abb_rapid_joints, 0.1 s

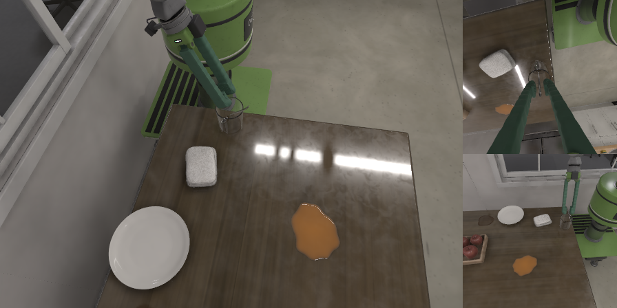R joints 89 21 131 44 34 -124, 199 -413 146, 39 -3 -92, 6 100 -1, 23. Torso joints 115. Camera 345 -920 742, -13 48 -87, 98 19 -5
MoveAbsJ [89.3,21.2,130.7,44.1,34.1,-124.0], vmax, fine, tool0;
g_MoveTo 23.0;
Set_torso [115.0];

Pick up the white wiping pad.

MoveAbsJ [89.6,20.4,130.2,42.5,35.4,-122.5], vmax, fine, tool0;
g_MoveTo 30.0;
